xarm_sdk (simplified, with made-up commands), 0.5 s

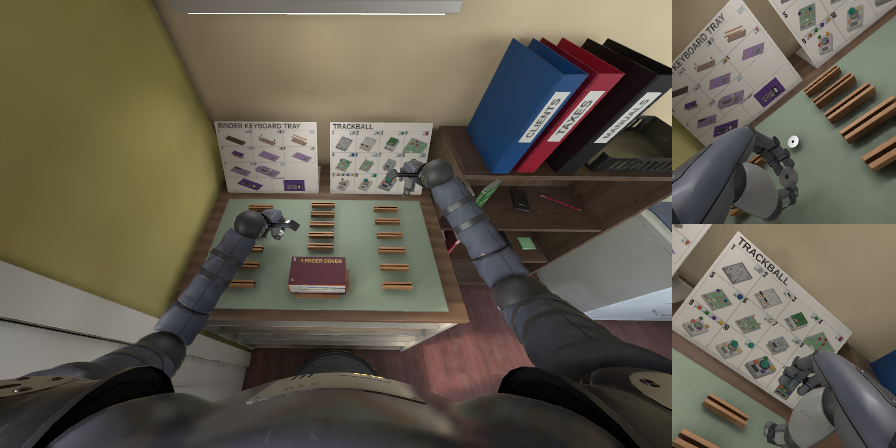R 673 -232 170, 17 0 -99, 99 -2 17, 48, tips 15 15 125, 21 78 125, 4 78 125, -13 79 122, -28 81 109. L 545 194 74, 0 0 -100, -100 1 0, 17, tips 15 -31 123, 24 -64 125, 6 -63 124, -10 -40 59, -21 -40 53. Base. Head 0 54. Camera 123 0 716, 58 0 -81, 0 -100 0
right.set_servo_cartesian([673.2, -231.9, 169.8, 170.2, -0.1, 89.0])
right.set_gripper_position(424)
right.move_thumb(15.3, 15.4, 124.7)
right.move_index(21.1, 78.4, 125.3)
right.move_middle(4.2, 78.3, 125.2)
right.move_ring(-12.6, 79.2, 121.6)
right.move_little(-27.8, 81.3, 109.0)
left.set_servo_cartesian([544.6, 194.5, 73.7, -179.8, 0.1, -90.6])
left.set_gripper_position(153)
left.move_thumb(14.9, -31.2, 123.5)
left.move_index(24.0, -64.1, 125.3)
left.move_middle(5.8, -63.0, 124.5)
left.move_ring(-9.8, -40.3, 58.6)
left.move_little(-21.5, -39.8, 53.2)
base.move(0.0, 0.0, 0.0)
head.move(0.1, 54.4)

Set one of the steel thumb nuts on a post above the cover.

right.set_servo_cartesian([673.1, -231.9, 169.6, 170.2, -0.1, 89.0])
right.set_gripper_position(422)
right.move_thumb(15.4, 15.5, 124.7)
right.move_index(21.1, 78.6, 125.0)
right.move_middle(3.5, 78.0, 125.0)
right.move_little(-27.8, 81.2, 109.0)
left.set_servo_cartesian([495.7, 167.3, 143.0, -179.9, 0.0, -79.1])
left.set_gripper_position(35)
left.move_thumb(15.8, -35.4, 122.8)
left.move_index(22.7, -59.8, 124.6)
left.move_middle(6.7, -61.9, 124.6)
left.move_ring(-9.8, -43.0, 56.0)
left.move_little(-21.6, -41.4, 51.1)
